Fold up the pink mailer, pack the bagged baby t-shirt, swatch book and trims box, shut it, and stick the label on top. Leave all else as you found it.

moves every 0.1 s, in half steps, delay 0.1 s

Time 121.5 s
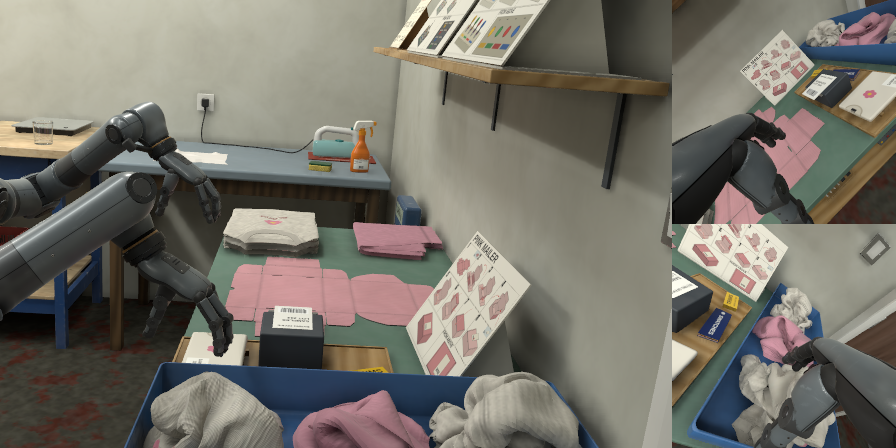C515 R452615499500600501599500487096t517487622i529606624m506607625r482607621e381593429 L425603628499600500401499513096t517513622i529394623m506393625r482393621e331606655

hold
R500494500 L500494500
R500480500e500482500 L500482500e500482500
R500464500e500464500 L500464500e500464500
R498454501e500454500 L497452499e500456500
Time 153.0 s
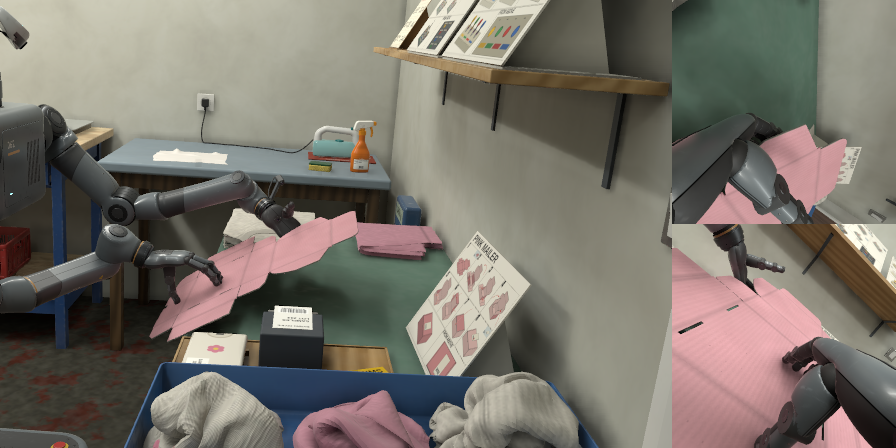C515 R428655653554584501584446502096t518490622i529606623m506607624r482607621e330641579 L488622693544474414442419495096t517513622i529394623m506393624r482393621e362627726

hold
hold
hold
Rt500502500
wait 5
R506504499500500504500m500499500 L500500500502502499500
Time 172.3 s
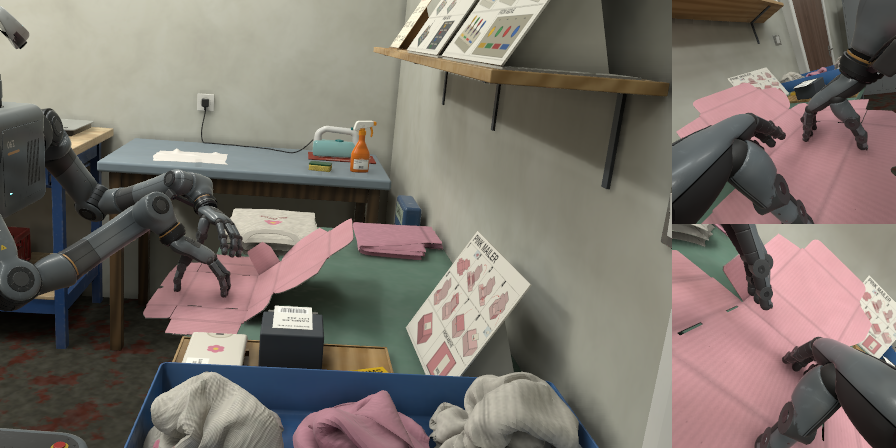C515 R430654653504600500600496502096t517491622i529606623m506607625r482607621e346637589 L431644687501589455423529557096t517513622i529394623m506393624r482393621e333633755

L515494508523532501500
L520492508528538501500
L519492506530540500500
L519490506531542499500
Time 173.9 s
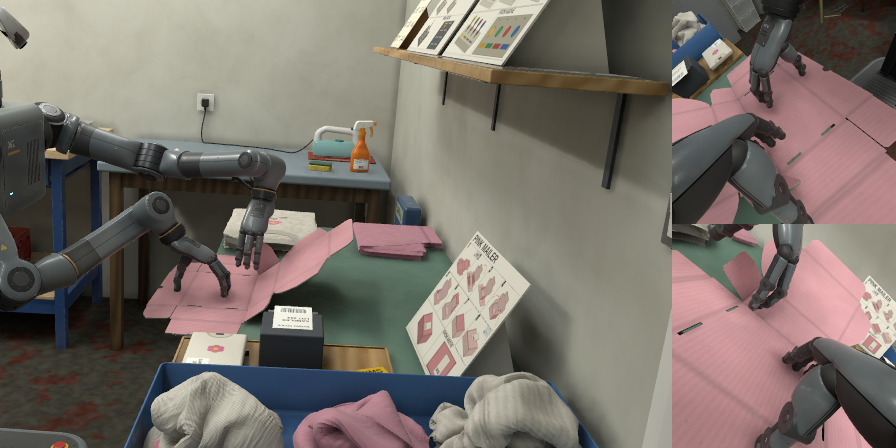C515 R430654653504600500600496502096t517491622i529606623m506607624r482607621e346636589 L455643695494594534512467594096t517513622i529394623m506393624r482393621e380595732

L525508500
L512504501
hold
hold
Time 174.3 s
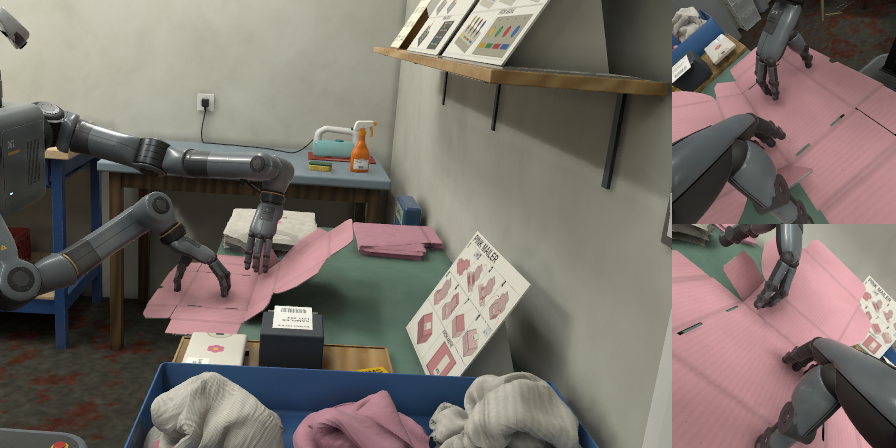C515 R430654653504600500600496502096t517491622i529606623m506607624r482607621e346636589 L459644695495594534512467594096t517513622i529394623m506393624r482393621e383591724

hold
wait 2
Rm500496501 Lt500491502i499505501r500505501
Lt498488502i499512503r501512503
Lt498474503i499512502r501512502
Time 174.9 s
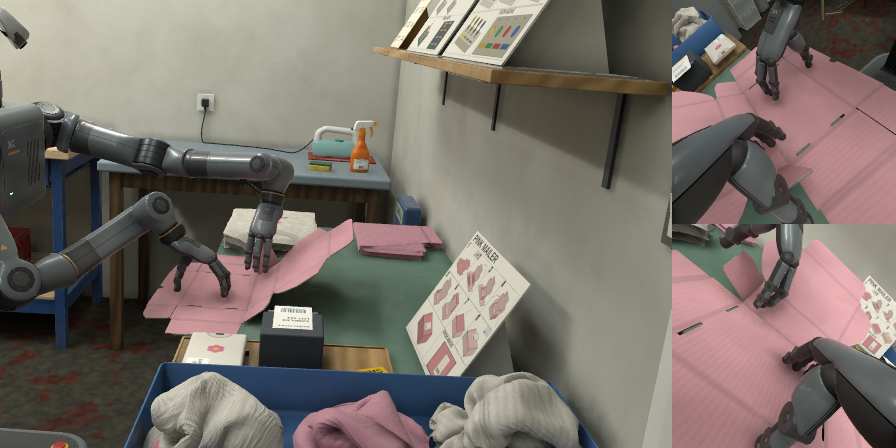C515 R430654653504600500600496502096t517491622i529606623m506607624r482607621e346636589 L459644695495594534511467594096t517508623i529398624m506393624r482396622e383591724

Lt497473502i499512502r501512502
Lt500474500i499512501r501512501
Lt501474498i499512501r501512500
Lt502476496i499512500r501512500
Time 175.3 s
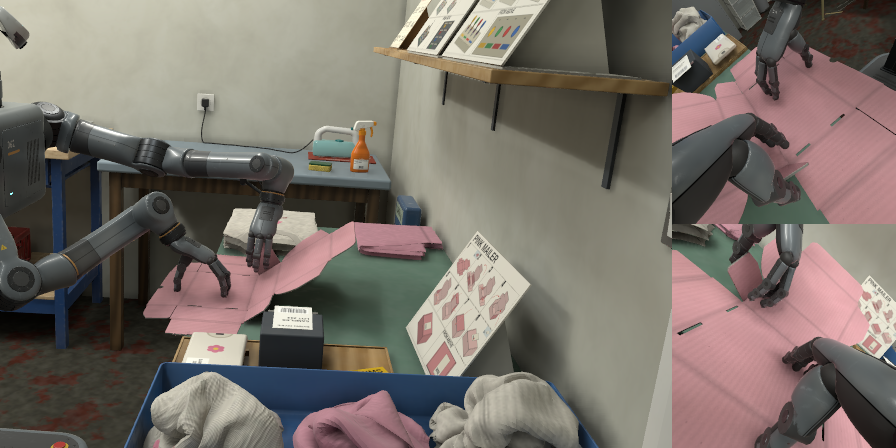C515 R430654653504600500600496502096t517491622i529606623m506607624r482607621e346636589 L459644695495594534511467594057t515477625i527414627m506393624r484413624e383591724

Lt502477495i499512500r501512499
Lt504478493i499512498r501512498
Lt505479492i499512498r501512498
Lt505487494i499512497r501512497
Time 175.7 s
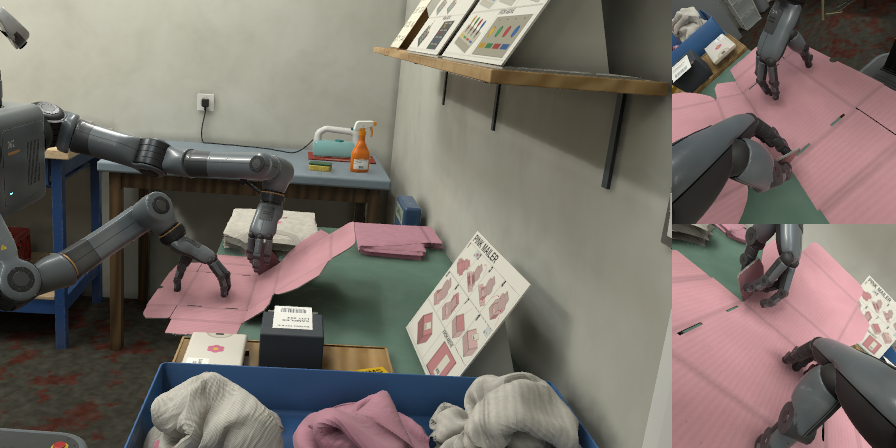C515 R430654653504600500600496502096t517491622i529606623m506607624r482607621e346636589 L459644695495594534511467594022t518449620i526429626m506393624r485429622e383591724

Lt504497498r501511497
Lt503505500r501511496
Lt502511502r501511496
Lt500511501i499508498r501511496
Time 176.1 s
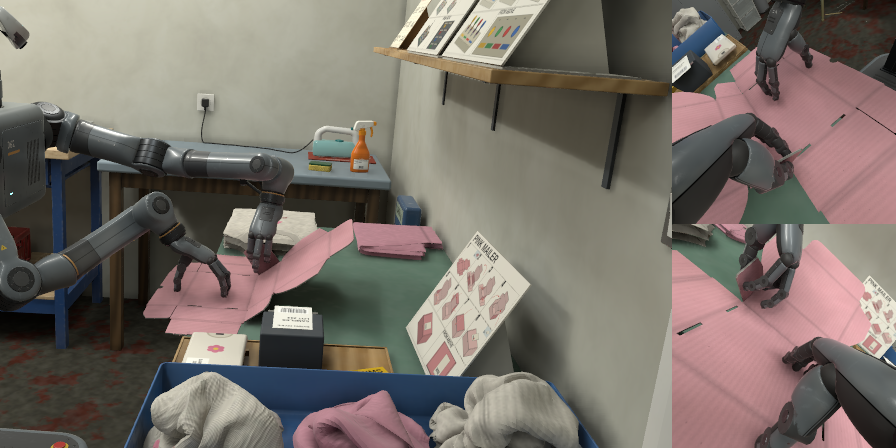C515 R430654653504600500600496502096t517491622i529606623m506607624r482607621e346637589 L459644695495594533512467594023t520452620i525433625m506393624r486435621e383591724

Lt498505499i499506498r501511496
Rm500496502 Lt496496498i499506498r501511495
L504500503
hold
